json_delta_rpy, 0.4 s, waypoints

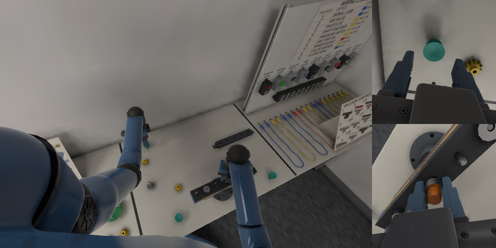R 428 -61 150, -1 0 -100, -7 100 0, 26. L 531 423 84, 0 0 -100, -74 -68 0, 58. Base. Camera 102 24 908, 59 20 -78, 32 -95 0

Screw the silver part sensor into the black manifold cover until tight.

{"right": {"position": {"x": -0.3, "y": -0.1, "z": -11.0}, "grip": 0.15}, "left": {"position": {"x": -0.3, "y": 0.1, "z": 0.2}, "rotation": {"roll": 0.0, "pitch": 0.0, "yaw": -0.1}}, "base": {"forward": 0.1, "left": -0.2, "turn_left": 0.0}}
